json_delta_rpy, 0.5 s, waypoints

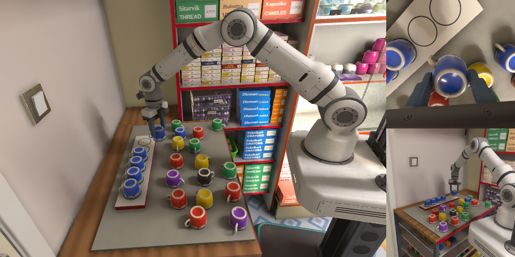R 703 -64 926, -1 0 -100, -37 -93 1, 53. Base. Camera 366 706 1441, 20 -83 -53, -98 -21 -4

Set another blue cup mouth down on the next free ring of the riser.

{"arm": {"position": {"x": 78.2, "y": 23.1, "z": -31.1}, "rotation": {"roll": 0.4, "pitch": -0.5, "yaw": -8.4}, "grip": 0.40}, "base": {"forward": 0.2, "left": 0.0, "turn_left": 0.0}}
